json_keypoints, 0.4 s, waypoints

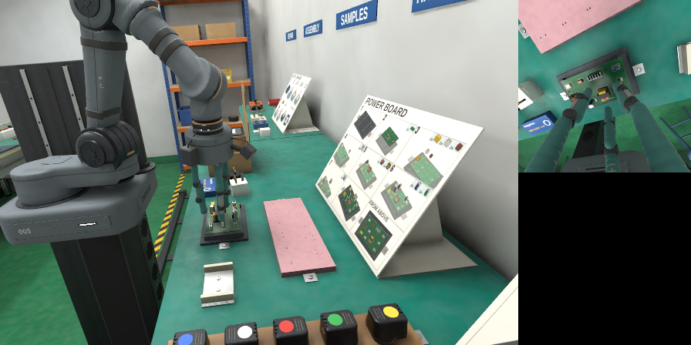R 112 382 56, -12 -3 -99, 93 34 -12, 50. Base. Camera 775 440 396, -93 7 -36, 10 99 -7
{"arm": {"points": [125.6, 385.7, 175.6, 79.2, 370.0, 60.6, 144.2, 393.3, 52.3]}, "base": [0.0, 0.0, 0.000]}

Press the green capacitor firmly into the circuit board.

{"arm": {"points": [124.8, 387.1, 185.4, 77.1, 370.1, 71.1, 142.3, 393.6, 61.8]}, "base": [-0.4, 0.0, 0.000]}
